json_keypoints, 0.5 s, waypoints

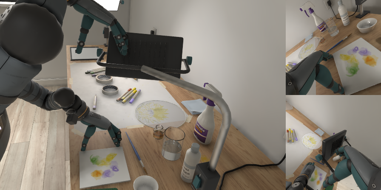R 377 65 1108, 0 0 -100, 100 0 0, 96, tips 15 -12 123, 21 106 124, 4 106 125, -13 107 122, -28 104 102. L 374 71 753, 1 -10 -99, -100 0 -1, 96, tips 14 15 122, 21 -106 124, 4 -110 124, -13 -108 121, -28 -106 101. Camera 298 -517 1292, 30 82 -48, 95 -30 8
{"right": {"points": [377.2, 64.9, 1228.2, 318.9, 64.7, 1108.4, 434.9, 64.7, 1108.1], "thumb": [14.9, -12.0, 123.1], "index": [21.1, 105.6, 124.2], "middle": [3.9, 106.3, 125.3], "ring": [-12.6, 106.7, 121.6], "little": [-28.2, 104.3, 102.2]}, "left": {"points": [372.3, 83.6, 872.5, 315.8, 71.1, 752.5, 431.8, 71.2, 753.9], "thumb": [14.2, 14.7, 121.8], "index": [20.7, -105.7, 124.1], "middle": [3.6, -110.4, 123.8], "ring": [-12.7, -108.3, 120.8], "little": [-27.9, -106.3, 100.9]}}

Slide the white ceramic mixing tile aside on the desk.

{"right": {"points": [377.1, 64.9, 1228.3, 318.9, 64.8, 1108.4, 434.9, 64.7, 1108.3]}, "left": {"points": [372.7, 81.5, 872.1, 314.8, 69.1, 752.7, 430.8, 68.7, 752.8], "thumb": [15.2, 10.5, 123.3], "index": [21.3, -102.6, 124.3], "middle": [4.1, -103.9, 124.8], "ring": [-12.7, -104.3, 121.8], "little": [-27.9, -103.3, 102.9]}}
